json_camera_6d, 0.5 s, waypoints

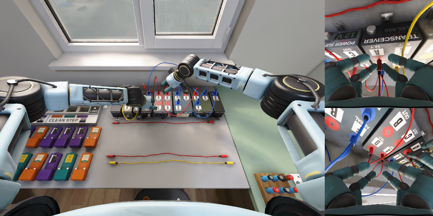R 30 -116 686, -34 21 92, -74 54 -40, 32, tips 19 -24 109, 19 24 109, -19 16 131, -19 -15 131. L -89 -20 713, 11 10 99, -99 -12 12, 32, tips 19 24 109, 19 -24 109, -19 -10 129, -19 12 131. Base. Head 0 53. Camera 636, 0 -60 -80
{"right": {"position": [0.030, -0.116, 0.686], "rotation": [0.577, 0.817, 0.022, -0.745, 0.536, -0.397], "gripper": 0.032, "thumb": [0.019, -0.024, 0.109], "index": [0.019, 0.024, 0.109], "middle": [-0.019, 0.016, 0.131], "ring": [-0.019, -0.015, 0.131]}, "left": {"position": [-0.089, -0.020, 0.713], "rotation": [-0.136, 0.987, -0.087, -0.985, -0.125, 0.119], "gripper": 0.032, "thumb": [0.019, 0.024, 0.109], "index": [0.019, -0.024, 0.109], "middle": [-0.019, -0.010, 0.129], "ring": [-0.019, 0.012, 0.131]}, "base": [0.000, 0.000, 0.000], "head": [0.001, 0.925]}

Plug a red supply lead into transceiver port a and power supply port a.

{"right": {"position": [0.030, -0.116, 0.687], "rotation": [0.577, 0.817, 0.021, -0.745, 0.536, -0.397], "gripper": 0.032, "thumb": [0.019, -0.024, 0.109], "index": [0.019, 0.024, 0.109], "middle": [-0.019, 0.016, 0.130], "ring": [-0.019, -0.016, 0.131]}, "left": {"position": [-0.089, -0.021, 0.711], "rotation": [-0.138, 0.986, -0.094, -0.985, -0.126, 0.119], "gripper": 0.032, "thumb": [0.019, 0.024, 0.109], "index": [0.019, -0.024, 0.109], "middle": [-0.019, 0.003, 0.123], "ring": [-0.019, -0.002, 0.125]}, "base": [0.000, 0.000, 0.000], "head": [0.001, 0.925]}
